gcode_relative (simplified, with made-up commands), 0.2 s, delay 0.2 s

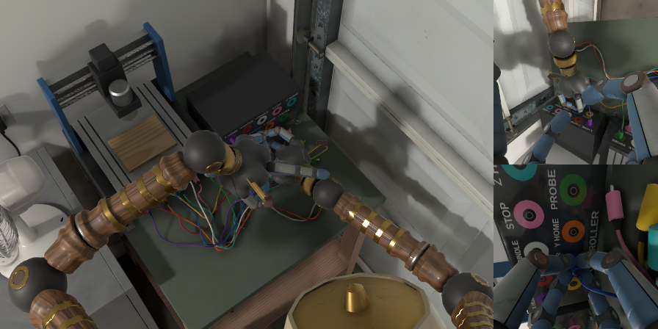R 913 41 864, 80 55 -25, -55 49 -68, 8, tips 0 -13 178, 13 0 177, 0 14 178, -15 0 178. L 667 47 1100, 26 -45 -86, -92 17 -37, 31, tips 0 25 163, 143 0 160, 0 -25 163, -146 0 157. Base. Camera 4 114 2301, 50 -2 -87, -9 -100 -3

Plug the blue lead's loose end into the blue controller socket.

T1 G91 G1 X5.5 Y3.3 Z-0.4 A-0.7 B1.2 C0.3 S0.0
T2 G91 G1 X-0.4 Y-0.4 Z0.0 A0.0 B0.0 C0.0 S31.2
M100 (base) -0.4 -0.1 -0.1
